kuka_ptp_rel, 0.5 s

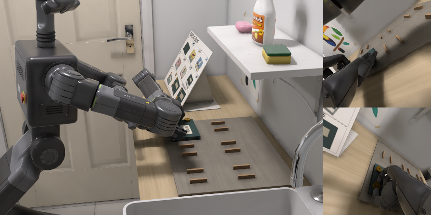R joints 72 24 -79 110 32 -110 104, 479 -81 804, 0 0 -100, 87 -49 0, 9, tips 17 30 107, 18 63 109, 7 45 63, -10 43 56, -22 42 51. L joints 65 -7 -94 100 9 -97 89, 383 -178 769, 22 -5 -98, -95 20 -22, 30, tips 56 -104 74, 26 -144 96, 4 -154 102, -18 -145 97, -40 -123 85. Torso joints 215. Base. Camera -217 -1505 1560, 38 83 -40, 90 -43 -3

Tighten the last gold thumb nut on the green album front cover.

R: PTP_REL {A1 1.06, A2 5.29, A3 -1.18, A4 3.92, A5 0.74, A6 11.25, A7 -12.94}
R: GRIP(11.0)
R: SET_thumb({thumb_x -3.1, thumb_y -22.5, thumb_z 12.0})
R: SET_index({index_x -5.0, index_y 24.0, index_z 14.9})
L: GRIP(14.5)
